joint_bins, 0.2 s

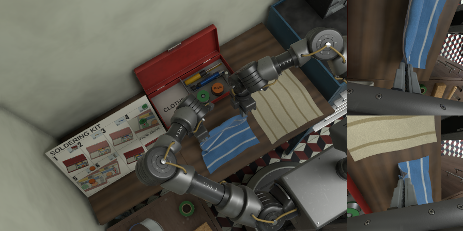R joints 116 -12 -108 84 -62 42 101, 425 96 105, -25 7 -97, -97 -1 25, 3. L joints 128 38 -128 117 -67 36 74, 422 285 107, -25 -7 -97, -97 -1 25, 4. Torso joints 654. Base. Camera 76 415 1428, 35 -6 -94, -49 -86 -13

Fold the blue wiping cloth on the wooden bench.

119 123 115 116 132 118 118 12 108 126 133 115 128 110 119 13 129 128 128 128
